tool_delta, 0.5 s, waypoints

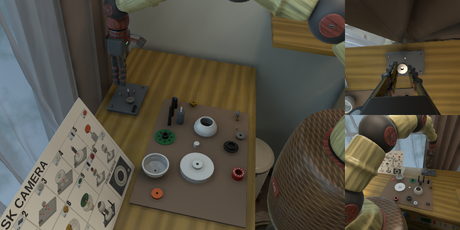R -144 715 933, 0 100 -1, 22 1 98, 29. Camera 829, 4 69 72, 100 -6 0

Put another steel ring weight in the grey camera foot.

R514514557499502498489
